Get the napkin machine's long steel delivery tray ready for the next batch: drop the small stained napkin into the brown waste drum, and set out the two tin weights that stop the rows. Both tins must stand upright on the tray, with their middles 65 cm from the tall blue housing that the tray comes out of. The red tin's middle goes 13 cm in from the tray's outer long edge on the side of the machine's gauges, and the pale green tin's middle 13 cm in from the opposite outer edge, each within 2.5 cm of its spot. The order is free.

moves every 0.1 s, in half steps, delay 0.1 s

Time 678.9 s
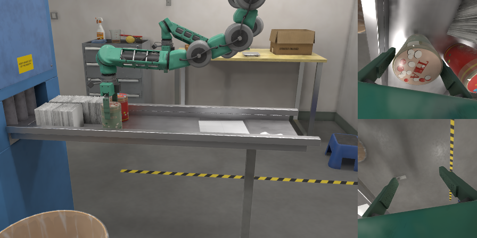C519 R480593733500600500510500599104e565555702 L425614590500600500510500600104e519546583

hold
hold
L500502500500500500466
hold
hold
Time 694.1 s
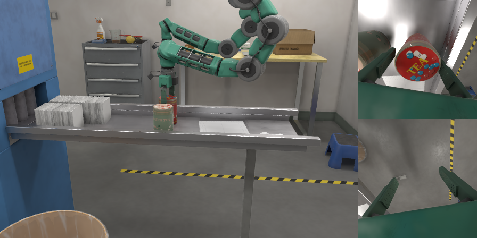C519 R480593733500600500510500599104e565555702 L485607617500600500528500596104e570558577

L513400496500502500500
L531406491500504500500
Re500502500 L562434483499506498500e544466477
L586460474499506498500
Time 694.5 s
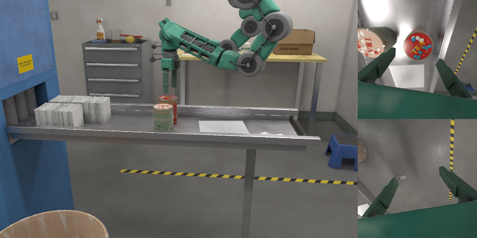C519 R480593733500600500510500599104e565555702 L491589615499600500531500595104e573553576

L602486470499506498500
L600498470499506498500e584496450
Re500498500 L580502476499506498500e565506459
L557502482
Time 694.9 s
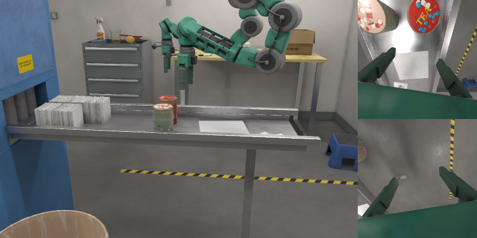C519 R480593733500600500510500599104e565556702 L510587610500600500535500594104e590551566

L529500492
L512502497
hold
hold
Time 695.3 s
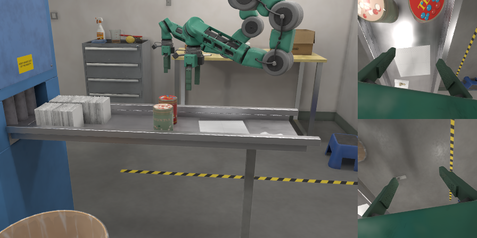C519 R480593733500600500510500600104e565555702 L514587609500600500535500594104e593550564

hold
B497501499
B490504497
B479508494
L506502498 B468513490
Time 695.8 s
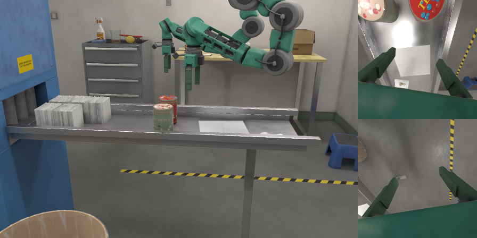C519 R482592732500600500511500599104e569555700 L516587608500600500536500593104e596550562

B457517487
B449521485
B443523483
B439525481
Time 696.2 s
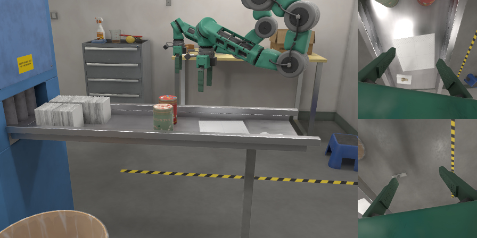C519 R503592726500600500514500599104e591555690 L532587601500600500539500592104e612550551

B436526480
B437526481
B439525482
B443524483
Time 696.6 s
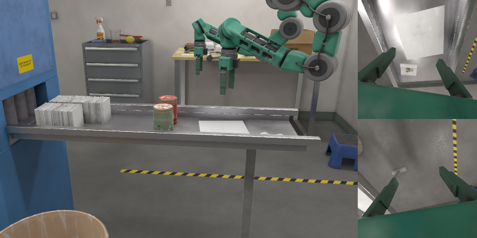C519 R533593716500600500520500598104e619555675 L555587589500600500544500590104e632550535

B449521484
B457517487
B466513489
B478509493
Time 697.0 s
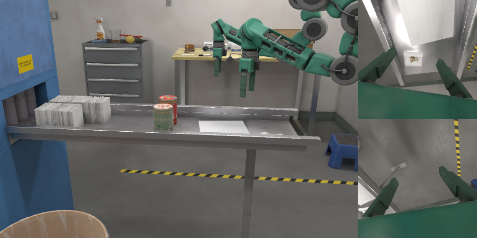C519 R554593708500600500524500597104e634555665 L571587580500600500548500588104e643550525

B489505496
hold
hold
hold
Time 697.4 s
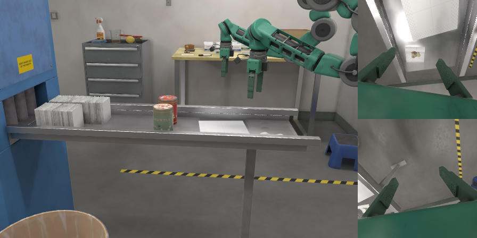C519 R561593705500600500525500597104e641555661 L576587577500600500549500587104e647550521

hold
hold
hold
L507514497500502500460
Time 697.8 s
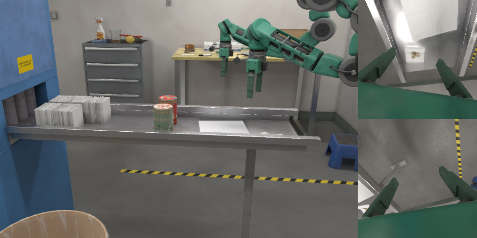C519 R561593705500600500525500597104e640555662 L576587577500600500549500587104e647550522

L518530492500506500500
L531552486500510500500
L540568482500512500500
L546582479500514500500
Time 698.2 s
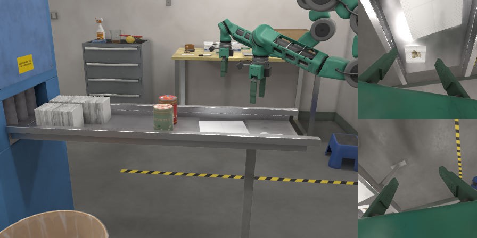C519 R561593705500600500525500597104e640555661 L580595575500600500553500585091e651551518

L546586479500514500500
L542590481500514500500
L539592485500514500500
L533590485500514500500
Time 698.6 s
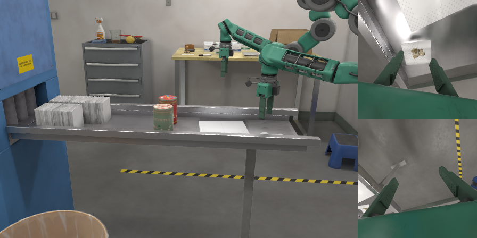C519 R561593705500600500525500597104e640555661 L590615571500600500562500578064e659548507

L527586488501514502500
L520568491
L513548494502504499500
L505524498502502499500
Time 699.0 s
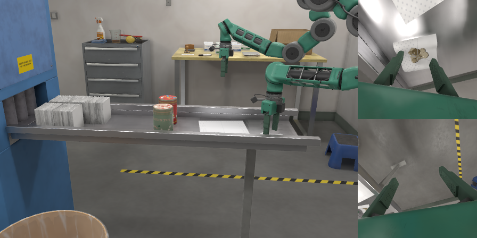C519 R561593705500600500525500597104e640555661 L594629569500600500567500574064e659547503

Le501518497
Le501518493
Le499518498
Le499518498
Le499518498
Le499518498
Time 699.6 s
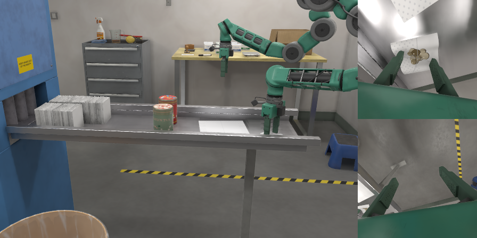C519 R561593705500600500525500597104e640555661 L595630569500600500568500573064e660547503

L498498501
Le499520498
Le498520496
Le498520496
Le498520496
Le498520496
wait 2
L500502500
L501506502
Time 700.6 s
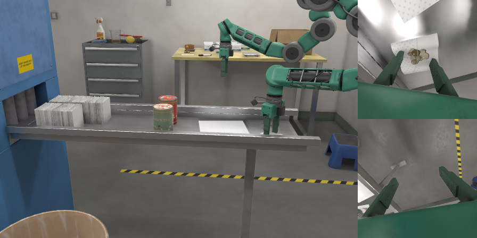C519 R561593705500600500525500597104e640555661 L594630569500600500568500573064e660547503

L501508502
L498508501
Re500498500 L500510500e498512501
L500510500
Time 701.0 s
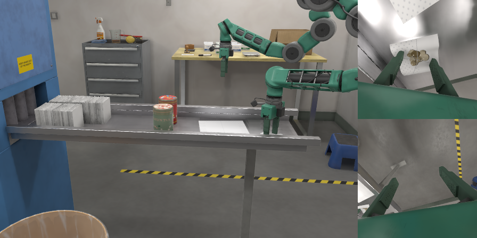C519 R561592705500600500525500597104e640555661 L594632569500600500568500573064e659549503

L500510500
L498510501
L500512500
L500510500
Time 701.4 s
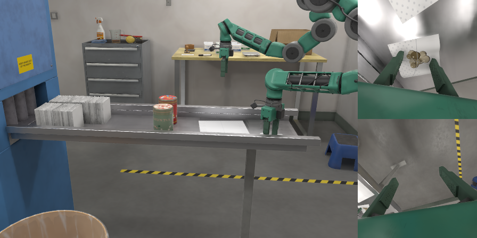C519 R561592705500600500525500597104e641555661 L594634569500600500568500573064e659550504

L500510500
L500500500
hold
hold
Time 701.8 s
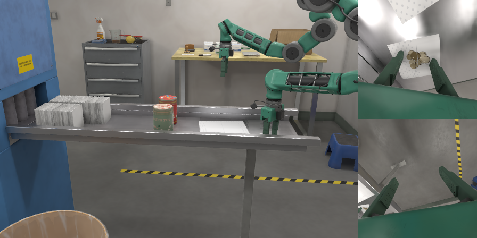C519 R561593705500600500525500597104e640555661 L594634569500600500568500573064e659550504

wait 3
L500502500
L500504500500500500490
L501506502
L501508502500500500490
Re500498500 Le500510500
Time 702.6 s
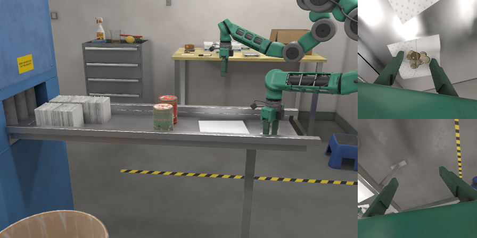C519 R561593705500600500525500597104e641555661 L594635569500600500568500573063e658550503

L502510499
L502510499500500500490
L504510498499500498490
L502510499500500500490
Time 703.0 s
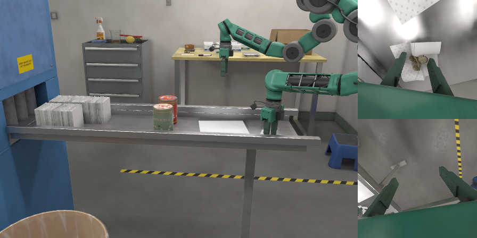C519 R561592705500600500525500597104e641555661 L594635569500600500568500573044e659551503

L502510499500500500490
L502510499500500500490
L502510499499500498490
L502510499500500500490
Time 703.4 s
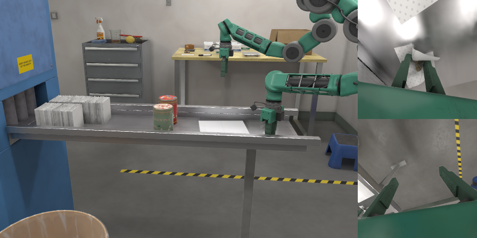C519 R561593705500600500525500597104e641555661 L594636569500600500568500573028e658551503

L502508499500500500490
L502508499500500500491
L500508500500500500494
hold
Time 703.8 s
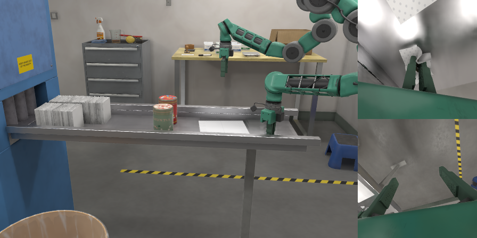C519 R561593705500600500525500597104e641555661 L594637569500600500568500573005e658552504

L502506499500500500495
hold
hold
hold
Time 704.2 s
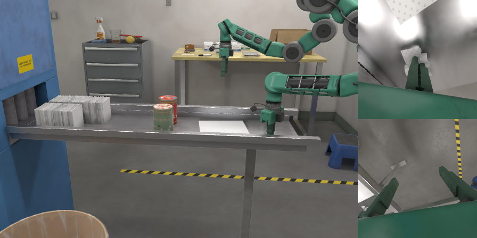C519 R561593705500600500525500597104e641555661 L594637570500600500568500573002e658552503

L502484499
L499460498
L491426500
L485404500
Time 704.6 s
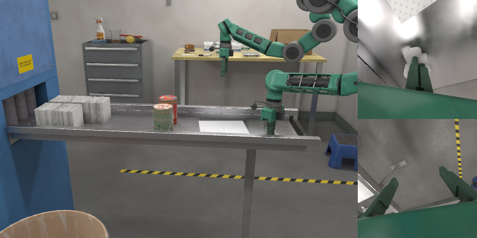C519 R561593705500600500525500597104e641555661 L594632569500600500568500573002e660550503

L474392501
L462394499499500498500
L447400500
L435406501
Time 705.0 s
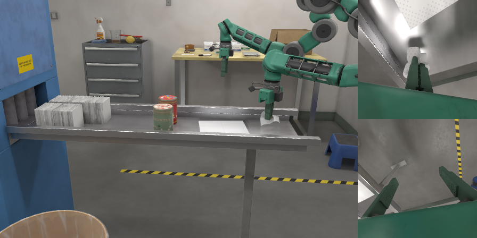C519 R561593705500600500525500597104e641555661 L588611569500600501568500573002e661551511

L423412500
L415420501
L412428500e422526575
Re500500500 L415432501e420512565
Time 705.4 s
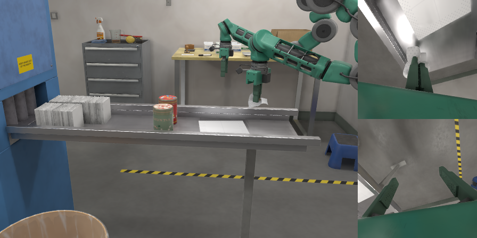C519 R561592705500600500525500597104e641555661 L572593569500600500568499574002e649556527

L430446501
L450460501
L477482497
L493492499
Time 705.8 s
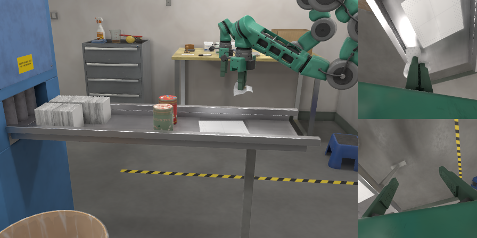C519 R561593705500600500525500597104e641555661 L559583569501600500568499574002e639555534

hold
hold
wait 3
L500502500
hold
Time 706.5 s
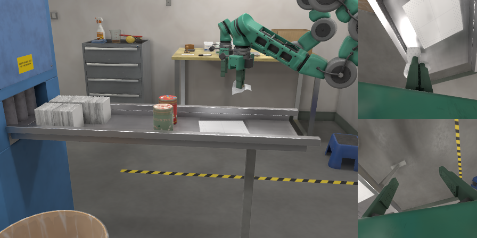C519 R561593705500600500525500597104e641555661 L559583569500600500568500573002e639555534

hold
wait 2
B503502500
B510507500
B519513500
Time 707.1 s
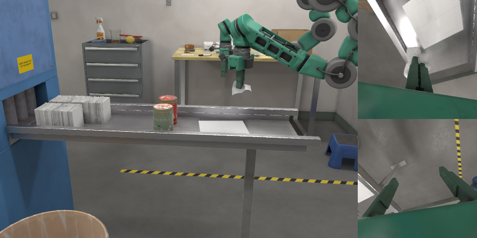C519 R560593705500600500525500597104e640555661 L559583569500600500568500574002e639555533

B528519500
B535524501
B542528501
L499500498 B548532501
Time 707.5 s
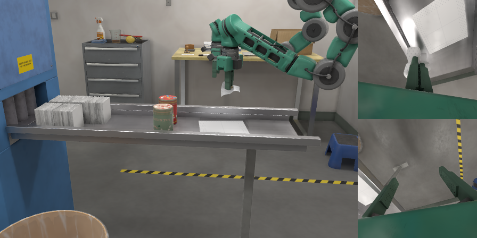C519 R546593700500600500525500597104e629555657 L545583564500600500568500574002e627555529

B553536500
B557539501
B560540501
B560540501
